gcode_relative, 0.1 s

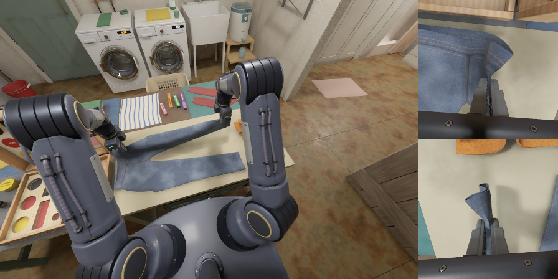R 547 -239 942, 1 -1 -100, -100 -1 -1, 7. L 528 282 914, 0 0 -100, 100 1 0, 4. Base. Head -16 56. Camera 43 -20 1556, 54 -16 -83, -28 -96 0

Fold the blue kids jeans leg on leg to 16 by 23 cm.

T1 G91 G1 X-9.9 Y-0.3 Z3.2 A-0.1 B-0.6 C0.0 S6.4
T2 G91 G1 X-7.3 Y-0.1 Z2.4 A-0.3 B-0.5 C0.0 S0.0
